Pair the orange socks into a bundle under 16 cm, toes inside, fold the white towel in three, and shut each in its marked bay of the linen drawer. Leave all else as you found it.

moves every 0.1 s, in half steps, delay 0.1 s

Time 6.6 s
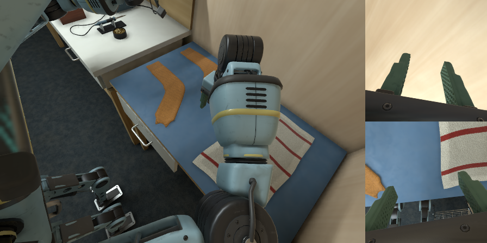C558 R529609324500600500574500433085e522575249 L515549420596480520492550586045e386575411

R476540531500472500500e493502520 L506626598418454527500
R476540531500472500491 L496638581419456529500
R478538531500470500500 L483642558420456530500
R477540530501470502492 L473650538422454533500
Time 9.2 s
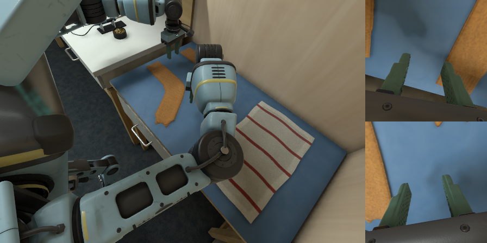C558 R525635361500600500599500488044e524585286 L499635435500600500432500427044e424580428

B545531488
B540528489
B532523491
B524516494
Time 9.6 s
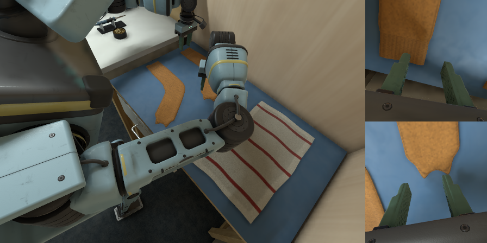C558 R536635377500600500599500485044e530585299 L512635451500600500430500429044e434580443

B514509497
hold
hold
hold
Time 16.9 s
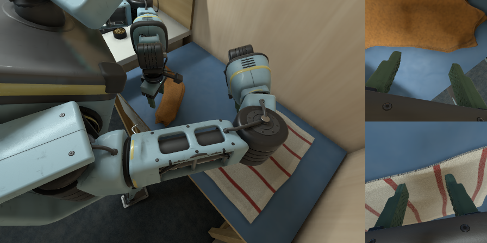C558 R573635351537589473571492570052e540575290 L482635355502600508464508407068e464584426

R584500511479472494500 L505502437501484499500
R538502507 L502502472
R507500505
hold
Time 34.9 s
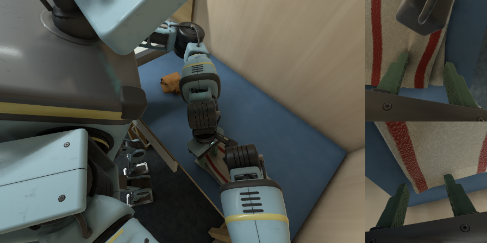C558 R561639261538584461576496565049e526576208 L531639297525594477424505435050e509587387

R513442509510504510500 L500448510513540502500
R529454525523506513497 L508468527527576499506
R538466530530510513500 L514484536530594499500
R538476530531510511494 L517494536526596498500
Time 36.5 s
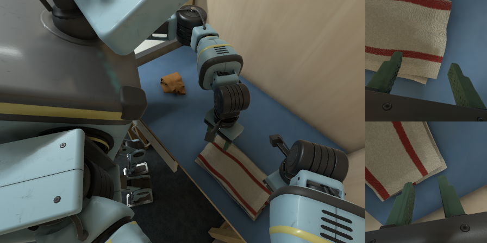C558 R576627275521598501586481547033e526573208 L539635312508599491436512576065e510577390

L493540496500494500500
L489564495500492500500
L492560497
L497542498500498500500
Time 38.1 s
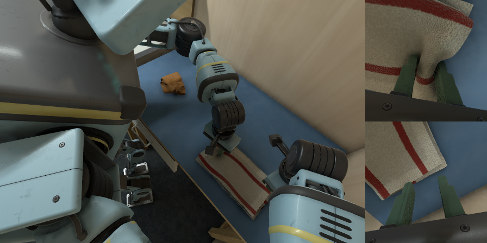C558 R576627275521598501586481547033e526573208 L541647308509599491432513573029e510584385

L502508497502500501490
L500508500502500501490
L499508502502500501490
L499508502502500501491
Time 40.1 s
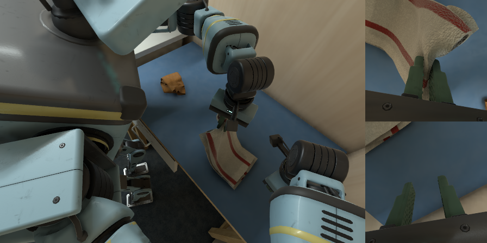C558 R576627275521598501586481547033e526573208 L538613317501600499413501549010e510566388

L491428571501452503500
L490430575500450500500
R497500505 L489432577502450501500e476458564
R480506533502500501500 L488438579502452501500e473462564
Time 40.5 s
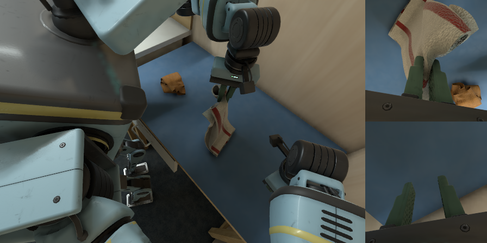C558 R576627276521598501586481547033e526573208 L536597332500600499401500516010e507559401

R462512564506500502500 L487444583502452501500e462454571
R451516587508500503500e527504538 L484456588500452500500e453452572
R444516597508500503500e532504548 L482464591500454500500e451466573
R442514601509500501500e535506555 L482466594502456501500e451478573
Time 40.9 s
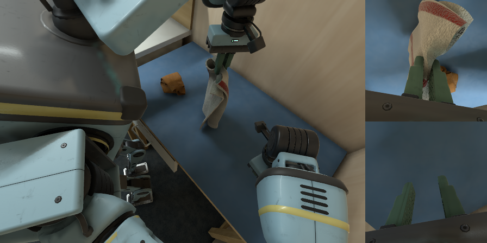C558 R568629290520598505587480546033e530573213 L532586351500600499402500481009e499549416

R439518601511500502500e533512561 L483470597501456503500e448486569
R442516601511500502500e533514566 L481470596500454500500
R443514602511498502500e532514575 L481472589500458500500e442484560
R442516601508498503500e529516578 L489484555502474501500e463488533
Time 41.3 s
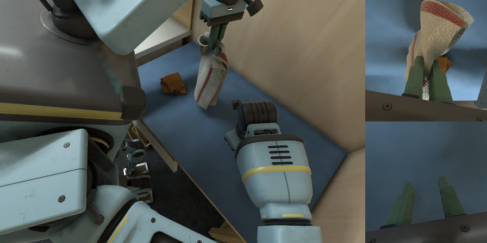C558 R553633315518597513587478545033e539576230 L528579374500600499415499447009e484544435

R443516599509500501500e526518583 L497494519e488494511
R444516597511500502500e519518586 Le498498499
R444516593509498504500
R464510560
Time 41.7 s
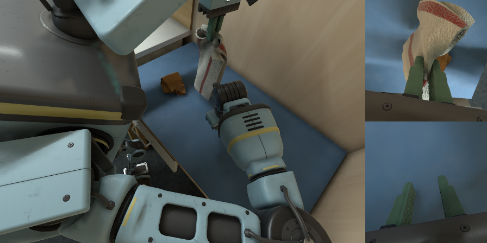C558 R541636336516597519587477544033e543580249 L527578376500600500417499444009e483543436

R488502521503500499500
hold
L501500498500498500500
hold
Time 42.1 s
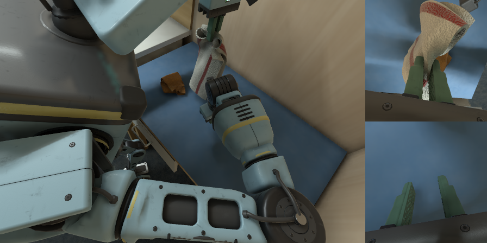C558 R539637338517596520587476543033e544581251 L527578376500600500417500444009e483543436

hold
hold
L499500502
hold
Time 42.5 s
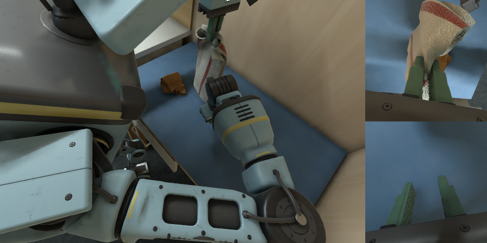C558 R539637338517596520587476543033e544581251 L527578376500600500417499444009e483543436

hold
hold
hold
hold
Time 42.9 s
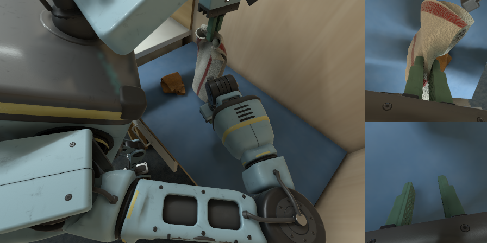C558 R539637338517596520587476543033e544581251 L527578377500600500417499444009e483543436

hold
B496499501
B488497503
B477494505
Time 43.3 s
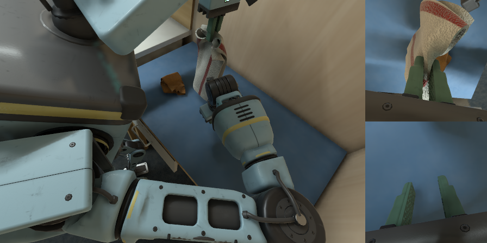C558 R539637338516597520587476544033e543581251 L527578376499600499418499443009e482543436

B466491507
L495496497 B456489508
B448487510
B442485512
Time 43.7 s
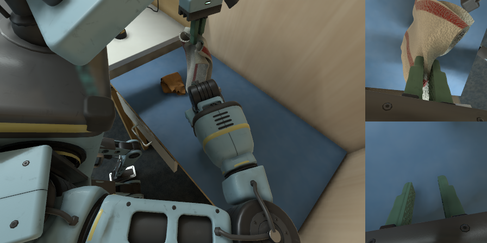C558 R524637332516597521586476545033e533581246 L511578370499600499419499442009e468543430

B439483513
B437483513
B436483513
B437483513
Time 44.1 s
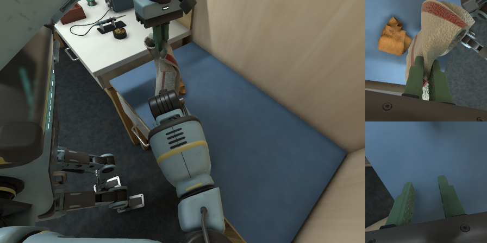C558 R496637320515597521584476549033e506581233 L482578357500600500421499438009e433543414

B440484512
B446486511
B453487510
B461490508
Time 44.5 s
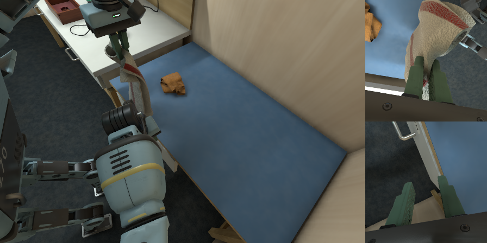C558 R476636311515596522582476552033e492581225 L461578347500600500423500436009e413543404

B471492506
B481495504
hold
hold
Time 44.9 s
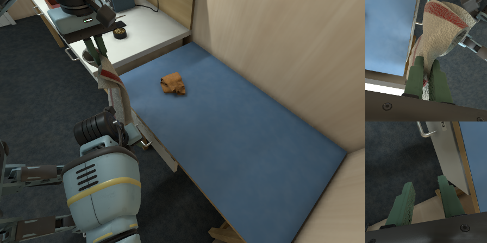C558 R466636305514596522581476553033e481581219 L450578342500600500424500435009e399543397

hold
hold
hold
hold
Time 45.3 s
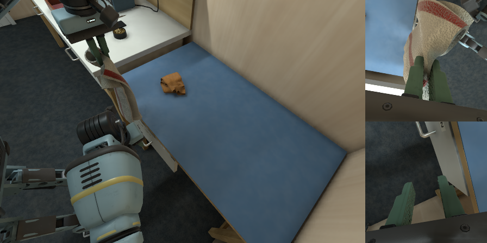C558 R467637306514596522581476553033e481581219 L451578342500600500424499435009e400543397

hold
hold
hold
hold
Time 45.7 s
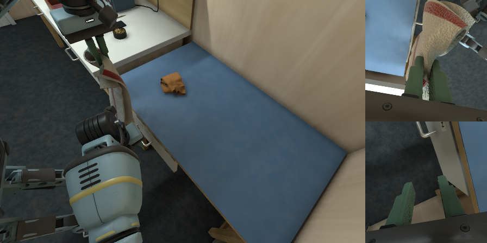C558 R467637306514596522581476553033e481581219 L451578342500600500424499435009e399543397

hold
R487524512521492503500
R475546523543484505500
R472556523550478506500
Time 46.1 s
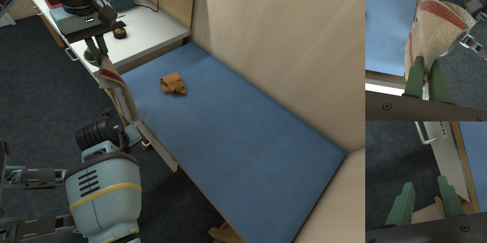C558 R464642308511592537579470553033e480587213 L451578343500600499424499435009e399544397

R473554522550476503500
R477560527548476502500
R484566537544476501500
R492574549538476501500
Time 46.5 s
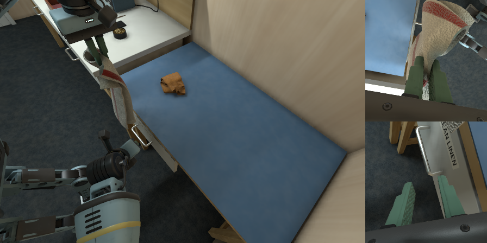C558 R460653313501577564571455553033e476599204 L451578342500600500424499435009e399543397

R499582560534476500500e485546527
R499584565531478498500e494532553
R499578565528480498500e503516574
R499562557517488499500e501512569
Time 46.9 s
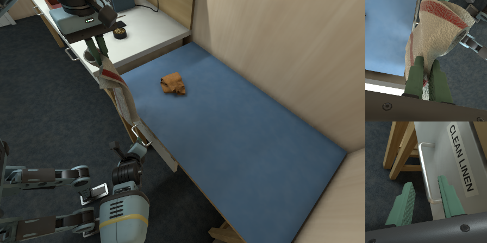C558 R458672328487557581561440552033e473609213 L451578342500600500424499435009e399543397

R500542550507496498500e495516559
R493532544e490518552
R492528540500500500467e489518546
R496516526
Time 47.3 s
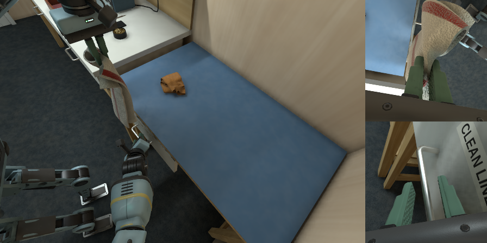C558 R458679337485555582559438552031e472612222 L451578342500600500424500435009e399543396

R499508507
R501500498
R497500495
R479500482
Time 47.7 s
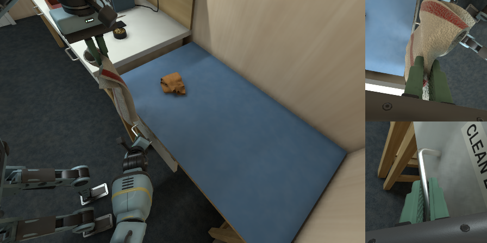C558 R457680339485555582559438552010e472612226 L451578342500600500424499435009e399543397

R458500464
R430500440
R412500424
R404500418
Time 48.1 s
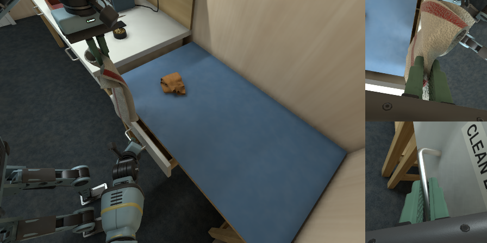C558 R448680331486556582558438552010e466622216 L451578343500600499424499435009e399544397

R405500421
R403500419
R402498418
R402498418
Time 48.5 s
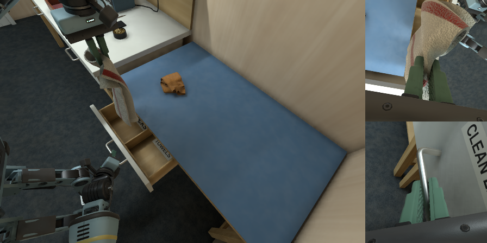C558 R430680315487556582558437552010e453633197 L451578343500600499424499435009e399544397

R403498419
R402498421
R403498422
R412498430
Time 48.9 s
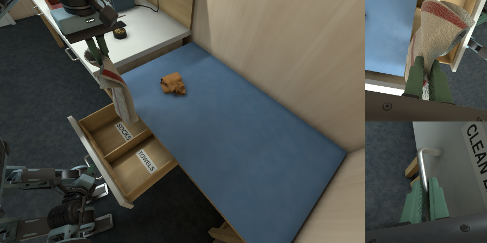C558 R409681297487556582559437551010e434636177 L451578342500600499424499435009e399544397

R425498441
R444498457
R461498472
R476498485
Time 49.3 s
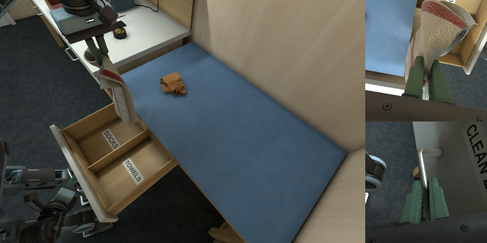C558 R400681289487556582559437551010e426635170 L451578342500600499424499435009e399544397

hold
hold
hold
hold
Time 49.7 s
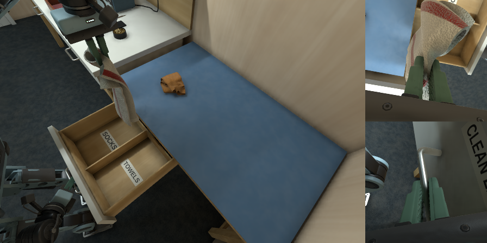C558 R399681288487556582559437551010e425635169 L451578342500600499424499435009e399544397

hold
hold
L517506462
L537514423
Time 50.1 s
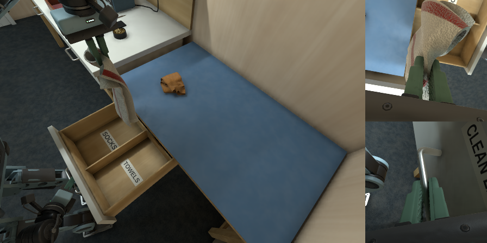C558 R399681288487556582559437551010e425635169 L451578342500600499425499434009e399544397

L545518404
L543518407e558494429
L540520413501500498500e550494430
L538528425e545504436
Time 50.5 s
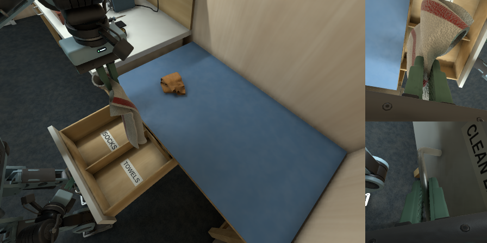C558 R399681288487556582559437551010e425635169 L461582322499600500424499435009e412543383

L529552451e533520462
L518576476
L513588498
L513594509
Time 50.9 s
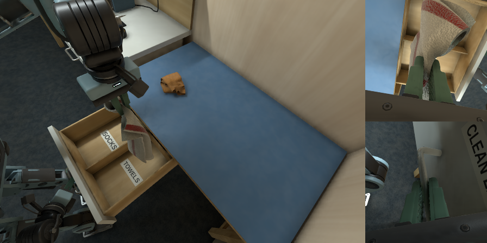C558 R399681288487555582559437551010e425635169 L467598313500600501424500435009e421550374

L526586522
L540576537e505540510
L552564547e503536508
Re500498497 L558560550e506536502
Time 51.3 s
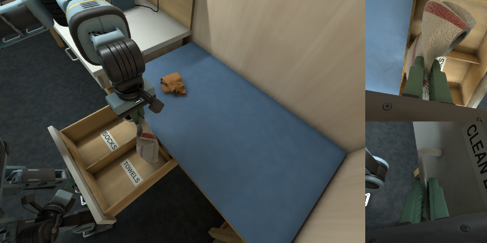C558 R399681288487555582559437551010e425635169 L474613319500600500424500435009e422557376

L550562543e506538500
L538560533e505532497
L520574520e504538498
L508566507
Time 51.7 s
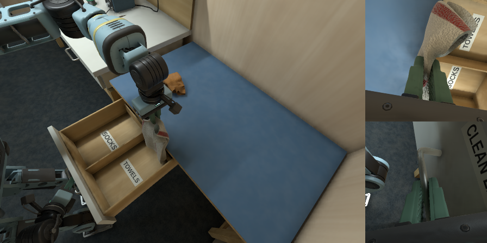C558 R399681288487555582559438552010e425635169 L484627328499600500424500435009e424565376

L479552482
L453536460
L442530450
L444534452
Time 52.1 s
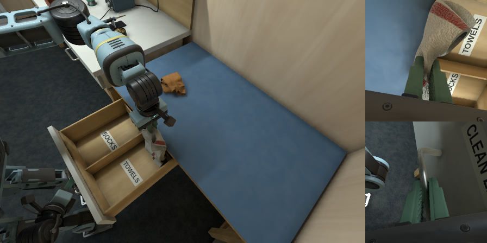C558 R399681288487555582559438552010e425634169 L478638323500600501424501435009e424571376

L447540454e501514498
L450548460e504518493
L452552461e504524493
L453554460e505528488
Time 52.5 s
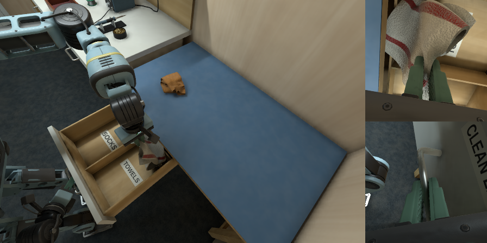C558 R399681288487555582559438552010e426635169 L467648314500600501424500435009e424575375

L453556460e506534484
L454554461497498500500e506532484
L454556461495498503500
L456556462495500506500
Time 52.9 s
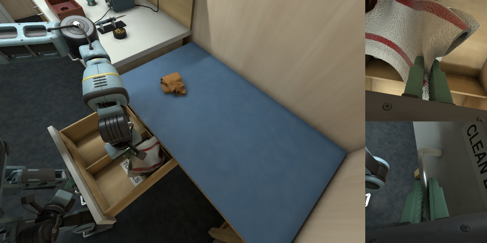C558 R399681288487555582559438552010e426635169 L457660305499600499424499435009e425581372

L458556464493500508500
L458556464493500508500
L461546469493498508500
L467536471493498508500
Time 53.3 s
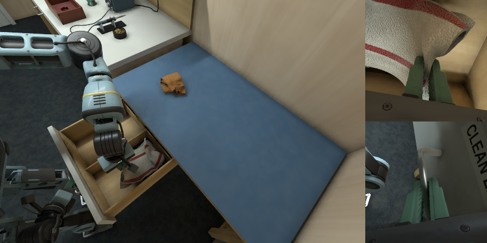C558 R399681288487555582559438552010e426635169 L448673297493600495425492435009e425593368

L468530473493500508500
L470524477495500506535
L477510483
L488496490e504494493
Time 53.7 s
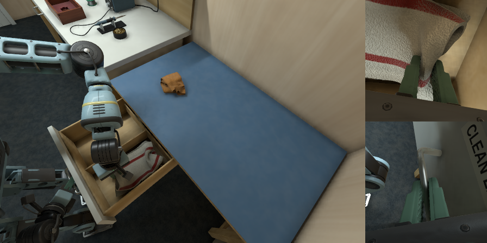C558 R399681288487555582559438552010e426635169 L442678292489599491425486435032e425598366

L491478492
L491460492
L492434493
L496412502501500498512
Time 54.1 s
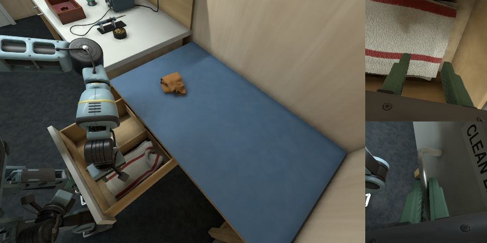C558 R399681288487555582559438552010e426635169 L440670290489599491425486435044e426593366

L503404527504502495500
L511410552507502492513e491430545
L513414564508500491500e484428549
L514416567508500491510e478432550
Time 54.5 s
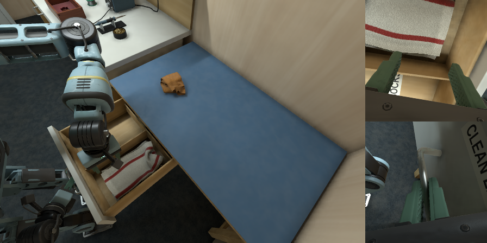C558 R399681288487555582559438552010e426634169 L442650299495600495424493435067e424579375

L515420568508500491500
L517428575508500494500
L523442583505500497500
L528460590
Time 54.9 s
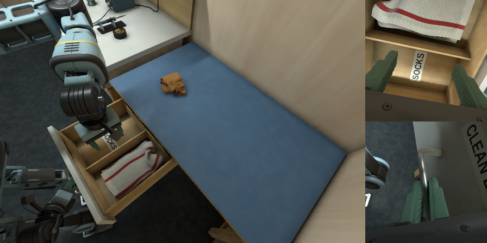C558 R399681288486555582559438551010e426635169 L445636313500600500424499435077e419569383

L533470597
L533474600e450482549
L535474601
L533474600
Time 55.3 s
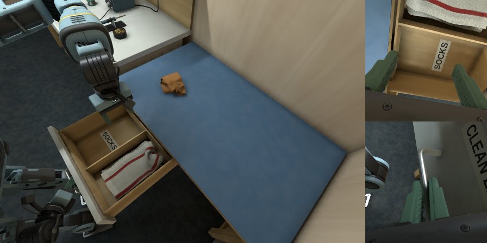C558 R399681288486555582559438552010e426634169 L452629335500600500424500435077e408565395

L533478600
L537476601501500498506
L544480596500504497500
L552486592498506499509
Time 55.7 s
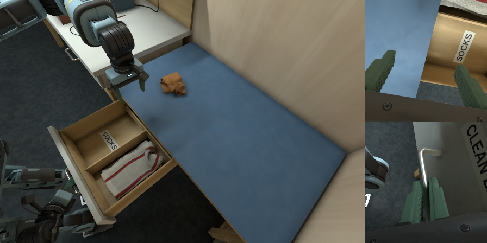C558 R399681288486555582559438552010e426634169 L462623359500600500423500436083e398565404

L559494588498510499500e504502498
L566498586498512496509e512500492
L569500583498512496500
L570498584498512496509
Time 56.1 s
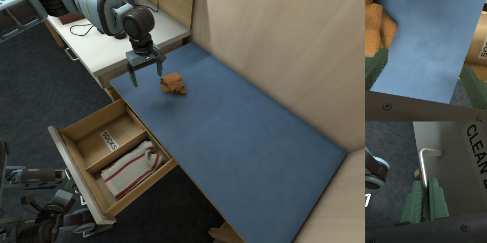C558 R399681288486555582559438552010e426635169 L474622376501600498419500441101e399565403

L565502577498512496500
L562502575498512496500
L542500549500508497500
L518500518
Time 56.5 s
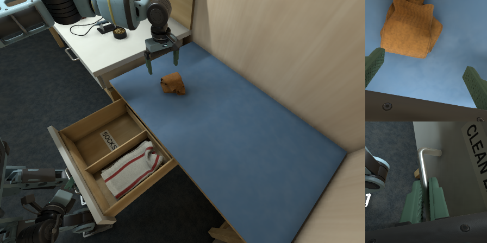C558 R399681288486555582559438552010e426635169 L488622393503600495414500448110e409568396

hold
hold
L498500499501500498500
hold
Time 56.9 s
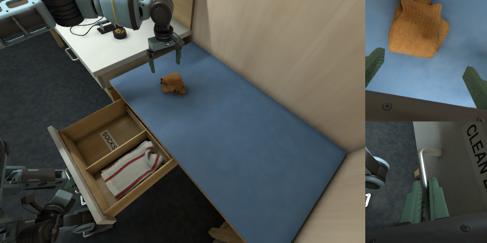C558 R399681288486555582559438552010e426635169 L488623394503600496414501449110e409569395

L505506497
L526532488498500499500
L540558481
L535568480498500499500
